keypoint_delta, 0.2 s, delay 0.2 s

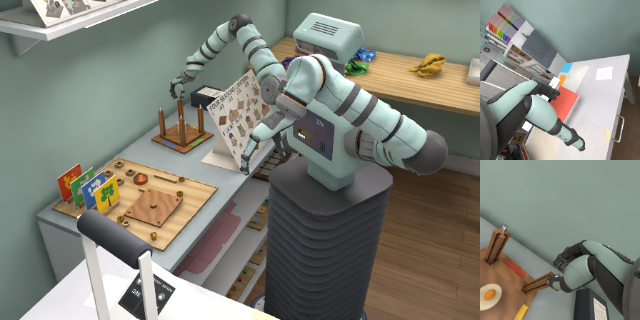R -276 868 1819, -4 100 0, -79 -3 61, 23, tips 13 22 105, 20 57 105, 5 57 105. L 51 524 788, 0 100 0, 83 0 55, 81, tips 13 10 103, 18 -89 104, 3 -90 105. Base. Camera 1036, 0 55 83, 100 0 0

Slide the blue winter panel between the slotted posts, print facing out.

R444462432498499504509501491t500503500i500497500m500496500 L500500500 B500500500
